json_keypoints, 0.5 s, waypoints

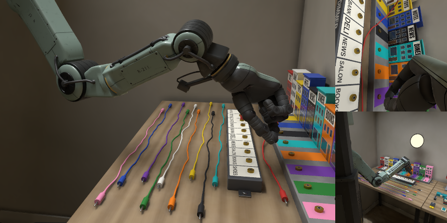R 506 -580 94, 7 -58 -81, 99 11 1, 0, tips 19 49 146, 23 62 147, 8 53 87, -13 48 78. Base. Camera 12 -1022 330, 46 84 -28, 88 -48 -1
{"arm": {"points": [497.0, -511.2, 191.5, 495.8, -581.5, 93.7, 515.7, -579.3, 93.9], "thumb": [19.3, 48.8, 146.2], "index": [22.8, 61.7, 147.4], "middle": [7.8, 52.7, 87.0], "ring": [-13.4, 48.3, 77.8]}, "base": [0.0, 0.0, 0.000]}

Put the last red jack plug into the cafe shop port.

{"arm": {"points": [460.1, -577.7, 182.6, 463.9, -640.4, 79.8, 483.4, -636.0, 79.8], "thumb": [19.3, 43.5, 149.0], "index": [22.0, 68.9, 150.2], "middle": [7.7, 52.6, 90.0], "ring": [-13.5, 48.1, 79.9]}}
